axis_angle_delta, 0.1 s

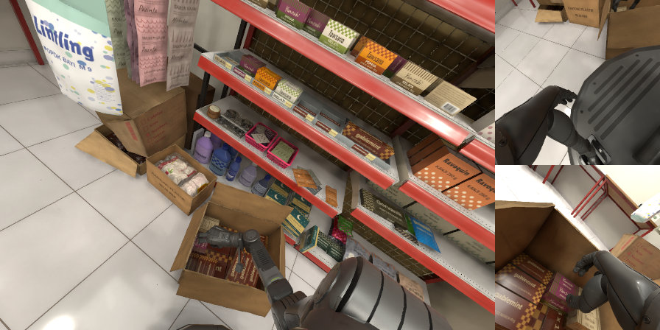R 406 -347 209, 30 11 -95, 76 57 31, 45, tips 15 17 124, 24 76 125, 6 77 126, -10 40 66, -21 39 59. L 170 131 304, -35 -13 -93, -91 28 31, 96, tips 15 12 123, 21 -106 124, 4 -106 125, -13 -107 122, -28 -104 102. Base. Head -48 29. Camera 286 -68 1049, 30 -65 -70, -66 -67 34

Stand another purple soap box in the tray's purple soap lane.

right position: 0.1 -0.2 -2.2; rotation: 0.35 -0.94 0.00 1.1; thumb: 0.0 0.0 0.0; index: 0.0 0.0 0.0; middle: 0.0 0.0 0.0; ring: 0.0 0.0 0.0; little: 0.0 0.0 0.0
left position: 0.0 0.0 0.0; rotation: -0.77 0.64 -0.06 0.1
base: 0.0 0.0 0.0
